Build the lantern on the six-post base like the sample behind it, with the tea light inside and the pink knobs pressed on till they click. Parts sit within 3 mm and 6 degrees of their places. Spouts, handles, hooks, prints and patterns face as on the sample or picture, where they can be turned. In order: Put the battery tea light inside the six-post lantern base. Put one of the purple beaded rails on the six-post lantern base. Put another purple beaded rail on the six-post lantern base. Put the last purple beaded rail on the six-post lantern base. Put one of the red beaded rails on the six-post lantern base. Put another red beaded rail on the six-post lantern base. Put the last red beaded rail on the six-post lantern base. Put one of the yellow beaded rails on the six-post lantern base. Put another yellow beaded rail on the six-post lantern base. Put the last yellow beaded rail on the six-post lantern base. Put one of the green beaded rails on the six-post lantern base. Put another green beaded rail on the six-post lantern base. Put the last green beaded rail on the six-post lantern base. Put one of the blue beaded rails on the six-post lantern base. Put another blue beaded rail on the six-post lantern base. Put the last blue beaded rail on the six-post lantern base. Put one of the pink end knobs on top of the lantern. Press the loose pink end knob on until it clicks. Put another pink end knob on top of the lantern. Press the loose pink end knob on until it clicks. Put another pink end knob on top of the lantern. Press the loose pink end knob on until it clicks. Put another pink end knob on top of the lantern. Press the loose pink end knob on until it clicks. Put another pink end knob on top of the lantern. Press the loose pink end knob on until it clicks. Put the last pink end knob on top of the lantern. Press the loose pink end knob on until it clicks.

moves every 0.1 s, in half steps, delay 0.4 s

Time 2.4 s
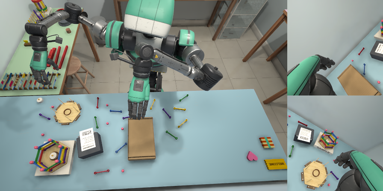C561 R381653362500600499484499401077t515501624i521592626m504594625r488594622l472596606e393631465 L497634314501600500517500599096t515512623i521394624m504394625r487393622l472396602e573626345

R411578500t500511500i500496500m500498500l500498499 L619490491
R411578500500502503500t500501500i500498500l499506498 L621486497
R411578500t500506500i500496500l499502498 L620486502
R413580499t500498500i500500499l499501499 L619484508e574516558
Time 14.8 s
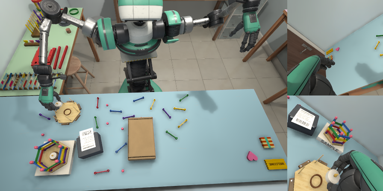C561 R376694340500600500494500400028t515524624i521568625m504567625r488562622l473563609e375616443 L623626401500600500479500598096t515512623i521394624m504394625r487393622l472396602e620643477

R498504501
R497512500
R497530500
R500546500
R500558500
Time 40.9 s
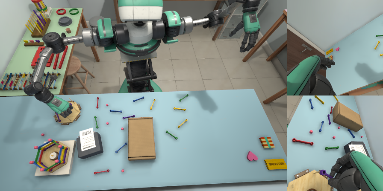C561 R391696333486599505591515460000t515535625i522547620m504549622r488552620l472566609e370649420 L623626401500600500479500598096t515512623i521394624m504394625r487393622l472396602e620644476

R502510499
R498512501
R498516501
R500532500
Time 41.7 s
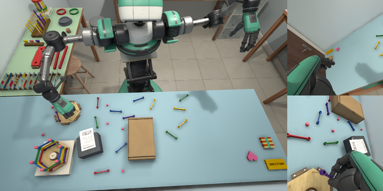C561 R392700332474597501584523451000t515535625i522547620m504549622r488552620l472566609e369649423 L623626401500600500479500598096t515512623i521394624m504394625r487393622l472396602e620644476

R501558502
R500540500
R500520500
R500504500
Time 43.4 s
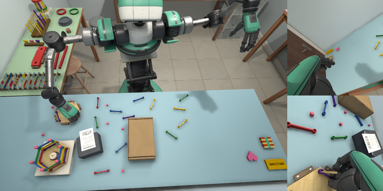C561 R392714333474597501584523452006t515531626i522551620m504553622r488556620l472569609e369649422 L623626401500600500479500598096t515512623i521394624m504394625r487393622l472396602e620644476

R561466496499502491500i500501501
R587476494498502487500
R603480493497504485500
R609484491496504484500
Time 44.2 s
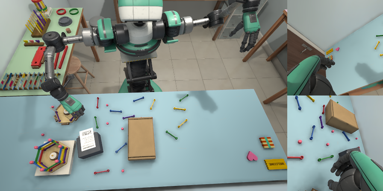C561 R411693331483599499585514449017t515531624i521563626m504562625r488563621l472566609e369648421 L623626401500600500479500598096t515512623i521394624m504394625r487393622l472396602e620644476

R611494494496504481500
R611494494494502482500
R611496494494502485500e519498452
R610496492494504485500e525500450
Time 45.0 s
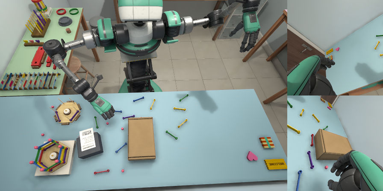C561 R456691328506600493583492445017t515531624i521563626m504562625r488563621l472566609e375649405 L623626401500600500479500598096t515512623i521394624m504394625r487393622l472396602e620644476

R610502492493504483500
R610506492493504483500
R609506493493504483500e555510446
R599510493494502485500
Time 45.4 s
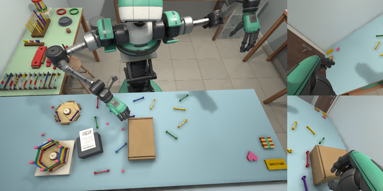C561 R479690326517598490580480444017t515531624i521563626m504562625r488563621l472566609e381650394 L623626401500600500479500598096t515512623i521394624m504394625r487393622l472396602e620644476

R584510494495502486500
R560516494496502491500
R538514498497502495500
R516512498498502497500
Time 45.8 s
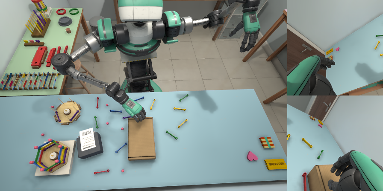C561 R502691324528595485576469443017t515531624i521563626m504562625r488563621l472566609e392653383 L623626401500600500479500598096t515512623i521394624m504394625r487393622l472396602e620644476

hold
hold
hold
B500502497
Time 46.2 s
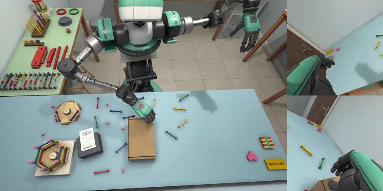C561 R513694323533593483574464443017t515531624i521563626m504562625r488563621l472566609e400656376 L623626401500600500479500598096t515512623i521394624m504394625r487393622l472396602e620644476

B500507487
B499515471
B499522455
B499529443
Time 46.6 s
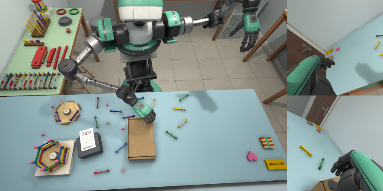C561 R513694323534593482573463443017t515531624i521563626m504562625r488563621l472566609e400657376 L623626401500600500479500598096t515512623i521394624m504394625r487393622l472396602e620644476

B499534433
B499538425
B499540421
B499540421
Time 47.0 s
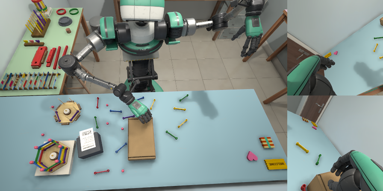C561 R507694324532593479568463436017t515531624i521563626m504562625r488563621l472566609e399657384 L623626391500600500488500599096t515512623i521394624m504394625r487393622l472396602e626644469

B499538425
B500534431
B500530441
B499523454
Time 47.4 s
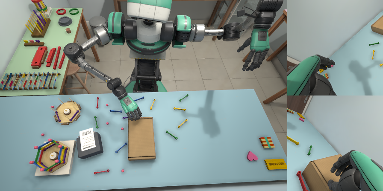C561 R492694327527593473553463424017t515531624i521563626m504562625r488563621l472566609e399657407 L620626369500600500508500600096t515512623i521394624m504394625r487393622l472396602e638644445

B499516469
B499507485
hold
hold
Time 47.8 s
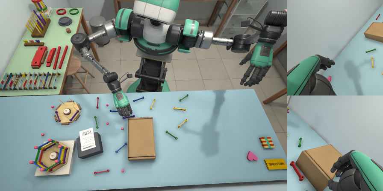C561 R480694331521593469538463415017t515531624i521563626m504562625r488563621l472566609e404657429 L614626350500600500527500596096t515512623i521394624m504394625r487393622l472396602e646644419

hold
hold
hold
R503518500t500501500i500499500r500498501l501497500
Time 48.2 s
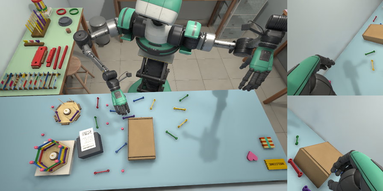C561 R478694333520593468535463414017t515531624i521563626m504562625r488563621l472566609e406657436 L612626346500600500530500595096t515512623i521394624m504394625r487393622l472396602e647644412

R501538502t500507499i500496499m501499500
R501562502t500502500i500497500r500499500
R501572502t500506499i500496499r500499500l500499500
R503572500t501512496i499493498m500496499
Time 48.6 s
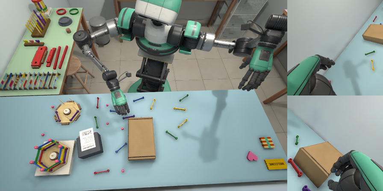C561 R478694333520593468535463414017t515531624i521563626m504562625r488563621l472566609e406657435 L612626346500600500530500595096t515512623i521394624m504394625r487393622l472396602e647644412

R500558500t500499500i500501500m500499500
R500538500
R500524500
R500510500
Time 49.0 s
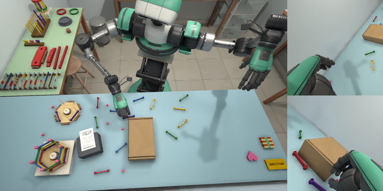C561 R478707333520593468535463414009t515536624i521559625m504561625r488561622l473563609e407662435 L611626346500600500530500595096t515512623i521394624m504394625r487393622l472396602e647644412

hold
Rm499500501
hold
hold
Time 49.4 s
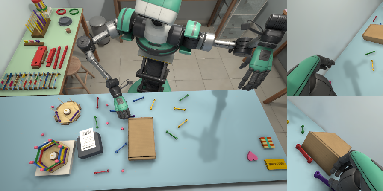C561 R478714333520593468535463414011t515534624i521560625m504560625r488561622l473563609e408666435 L611626346500600500530500595096t515512623i521394624m504394625r487393622l472396602e647644412

hold
hold
R500500503
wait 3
R499508496
R500516493
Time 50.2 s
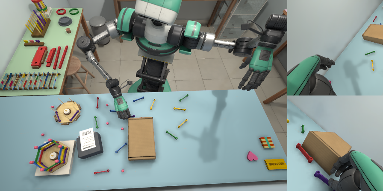C561 R478714333520593468535463414011t515534624i521560625m503560626r488561622l473563609e408667435 L611626346500600500530500595096t515512623i521394624m504394625r487393622l472396602e647644412

R500524493
R498522497
R497518500
R500510500
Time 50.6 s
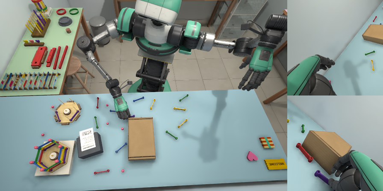C561 R478715333520593468535463414011t515534624i521560625m503560626r488561622l473563609e408667435 L611626346500600500530500595096t515512623i521394624m504394625r487393622l472396602e647644412

R500504500
hold
hold
hold
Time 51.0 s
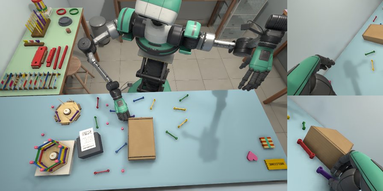C561 R478720332520593468535463414011t515534624i521560625m503560626r488561622l473563609e409669435 L611626346500600500530500595096t515512623i521394624m504394625r487393622l472396602e647644412

Rt502513498i500491497m501492497r500493499
hold
Rt502513497i500491497m501492497r500493498
Rt502514495i499491496m500494497r500495498
Rt502517493m500492496r500493497
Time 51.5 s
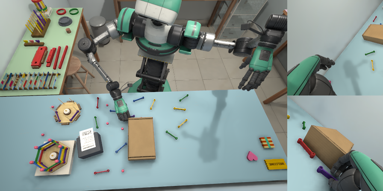C561 R478720332520593468535463414011t515534624i521560625m503560626r488561622l473563609e409669435 L611626346500600500530500595096t515512623i521394624m504394625r487393622l472396602e647644412

Ri499493497m500492496r501493497
R500504500i499493497m501492496
Rt501513495r500499499
Rm501493496r500504502
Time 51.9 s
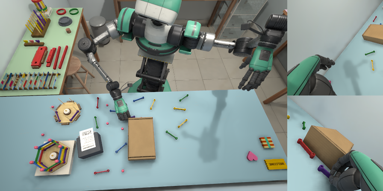C561 R478720332520592468535462414000t517543623i521554623m504553623r488553620l473563609e409669435 L611626346500600500530500595096t515512623i521394624m504394625r487393622l472396602e647644412

Rr499508503
Rr499506503
Rr500502501
Rr500498499
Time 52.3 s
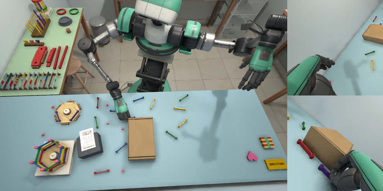C561 R478719332520592468535462414000t518545622i521555623m505551622r488548618l473563609e409669435 L611626346500600500530500595096t515512623i521394624m504394625r487393622l472396602e647644412

R500498500t498488502i500505502m499511503r500506501
R500482500i500506502m499513504e497480495
R502462499500502500500t498488502m499514504e495476496
R502442499500508500500m500504501
R504448499503518500500m500498500r500501500
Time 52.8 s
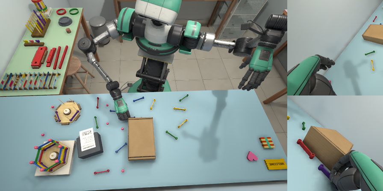C561 R478719332520592468535462414000t517545623i521555623m505551622r488553620l473563609e409669435 L611626346500600500530500595096t515512623i521394624m504394625r487393622l472396602e647644412

R505462497501528502500t499500500
R506490495500528500500
R505516497499520498500t500501500
R502530499
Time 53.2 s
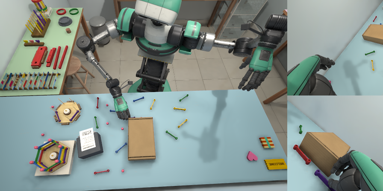C561 R478711332519593467532463413014t515533625i521561625m504563626r487560622l473563609e408666435 L611626346500600500530500595096t515512623i521394624m504394625r487393622l472396602e647644412

R500530500
R500520500
R501510502
hold
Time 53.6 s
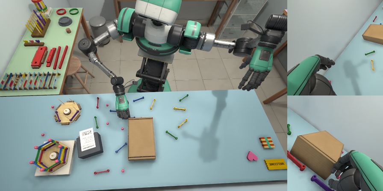C561 R479711331514593465517463409012t515533625i521561625m504561626r487561622l473563609e410669433 L611626346500600500530500595096t515512623i521394624m504394625r487393622l472396602e647644412

hold
hold
R497508500
R497518500500502503500
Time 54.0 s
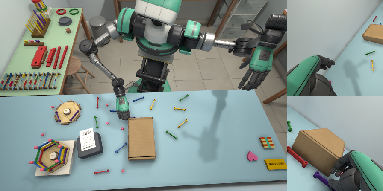C561 R479714331514593465517463409012t515534625i521561625m504561626r487561622l473563609e410672433 L611626346500600500530500595096t515512623i521394624m504394625r487393622l472396602e647644412

R497524500
R500524500
R499518498
R500512500
hold
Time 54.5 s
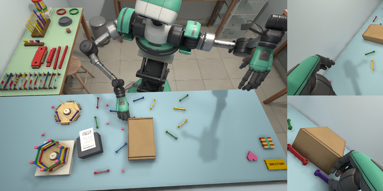C561 R478717331513593465517463409012t515534625i521561625m504561626r487561622l473563609e411673434 L611626346500600500530500595096t515512623i521394624m504394625r487393622l472396602e647644412

R500502500
Rt500499500
hold
hold
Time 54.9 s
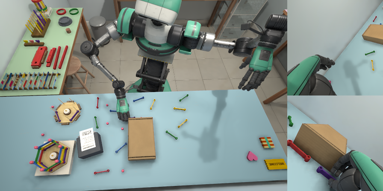C561 R478720331512593465517463409012t515534624i521561625m504561626r487561622l473563609e411675434 L611626346500600500530500595096t515512623i521394624m504394625r487393622l472396602e647644412

Rt500503500i500491497m501492497r500493499
Rt502515497i501491497
Ri500491497m500492497r500493498
Rt502512497i500491496m500495498
Rm500494497r501495498
Rm501492496r501493498
Ri499495498r502494498
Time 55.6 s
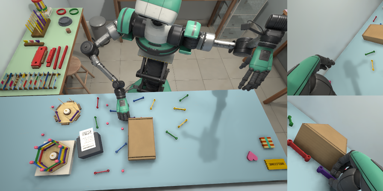C561 R478720331512593465517463409002t515537624i521554623m504555624r487556621l473563609e411675434 L611626346500600500530500595096t515512623i521394624m504394625r487393622l472396602e647644412

R498504501t500509496m500493497
Rt499510496i499496498r501500500
Rr499503501
hold
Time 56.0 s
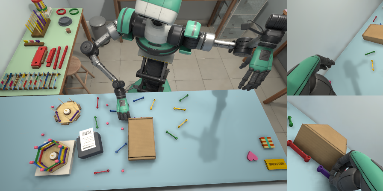C561 R478719331513593464517463409000t517540624i522552622m504550622r488551619l473563609e411675434 L611626346500600500530500595096t515512623i521394624m504394625r487393622l472396602e647644412

Rm501502501r498504501
Rm501503501r499502501
R500496500m501504501
R500476500m501503501
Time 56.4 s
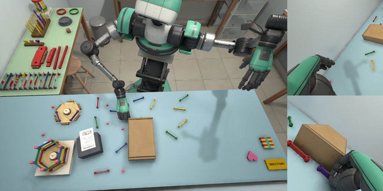C561 R478719331512593464517463409000t517541624i521552622m504549621r489549619l473563609e411675434 L611626346500600500530500595096t515512623i521394624m504394625r487393622l472396602e647644412

R499464498m501500500e492476496
Rm500498499
hold
Rm499498499
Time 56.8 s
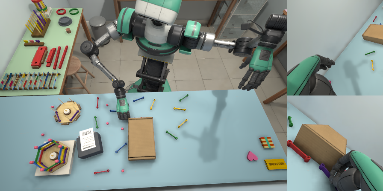C561 R478719331512593465517463409000t516542623i521552622m504552622r487553620l473563609e411674434 L611626346500600500530500595096t515512623i521394624m504394625r487393622l472396602e647644412

Rt500499500i500504502m499506503r500506501l500498500
R500486500t500491501i500508503m499509503r500508501l500500499
R500470500m500508503l500501500
R499456498504504499500l500501500
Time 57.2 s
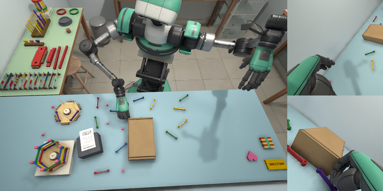C561 R478715331512593465517463409000t515542623i521552622m505552622r487553620l473563609e410671433 L611626346500600500530500595096t515512623i521394624m504394625r487393622l472396602e647644412

R500456497512510499500i500502501
R504462495519516499500
R504472492524518500500
R501478492526520499500
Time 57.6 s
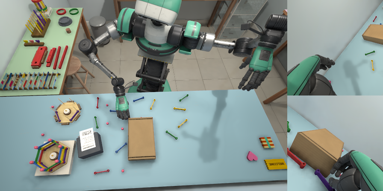C561 R478711331512593465516463409009t515535624i521559625m504560625r487560621l472563609e410670433 L611626346500600500530500595096t515512623i521394624m504394625r487393622l472396602e647644412

R501482492526522499500
R501486492526522496500
R501490492526522496500
R501504494521518495500e520488473
